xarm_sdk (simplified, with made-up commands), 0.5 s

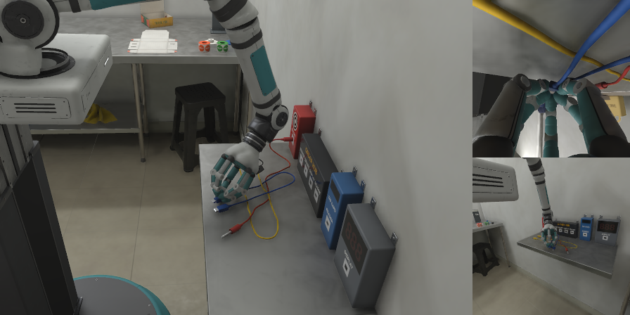R 439 29 828, -56 -50 -67, -1 -80 60, 7, tips 0 -17 145, 17 4 144, 6 9 142, -5 6 141, -7 -5 141. Camera 398 -819 1511, 8 83 -55, 100 -6 4
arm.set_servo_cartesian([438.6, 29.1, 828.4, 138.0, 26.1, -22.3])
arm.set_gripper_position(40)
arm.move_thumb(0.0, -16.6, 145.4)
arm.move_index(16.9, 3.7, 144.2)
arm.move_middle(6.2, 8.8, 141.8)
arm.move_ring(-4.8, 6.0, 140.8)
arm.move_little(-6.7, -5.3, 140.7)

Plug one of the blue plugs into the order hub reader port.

arm.set_servo_cartesian([458.9, 22.3, 879.2, 138.5, 27.5, -4.2])
arm.set_gripper_position(0)
arm.move_thumb(0.0, -1.6, 136.4)
arm.move_index(-3.4, 0.8, 133.0)
arm.move_middle(-1.0, -1.9, 133.3)
arm.move_ring(2.2, -3.0, 132.8)
arm.move_little(3.2, 1.8, 133.7)
